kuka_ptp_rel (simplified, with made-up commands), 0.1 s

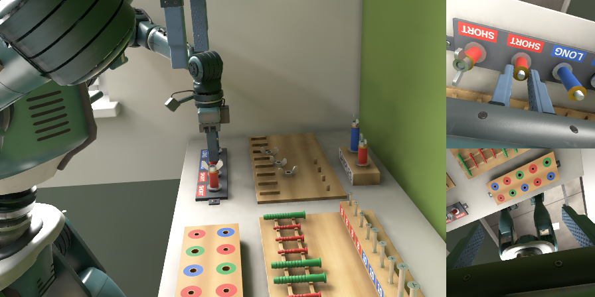R joints 113 20 -68 97 -62 115 -92, 349 -50 1229, 0 0 -100, 0 -100 0, 110. L joints 47 96 -62 137 82 -77 53, 273 355 916, 0 0 -100, -18 98 0, 22. Torso joints 402. Base. Camera 512 -681 1333, -19 92 -36, 98 18 -7

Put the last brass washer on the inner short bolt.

L: GRIP(59.7)
